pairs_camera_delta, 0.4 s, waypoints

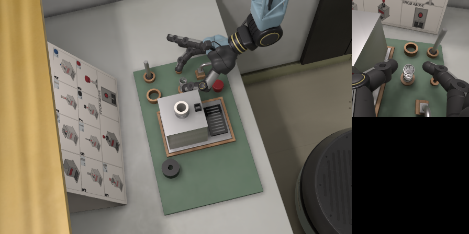R 28 -123 1389, -77 45 45, -29 -88 38, 46, tips 0 -36 176, 30 124 157, 0 34 178, -30 125 157. Camera 1307, -7 -41 -91

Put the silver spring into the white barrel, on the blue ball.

position x=+1 y=+8 z=+18 rotation rx=+0.1 ry=+0.0 rz=+0.4 grip=-32 thumb thumb_x=+0 thumb_y=+15 thumb_z=-1 index index_x=+0 index_y=+0 index_z=+0 middle middle_x=+0 middle_y=-15 middle_z=+0 ring ring_x=+0 ring_y=+0 ring_z=+0
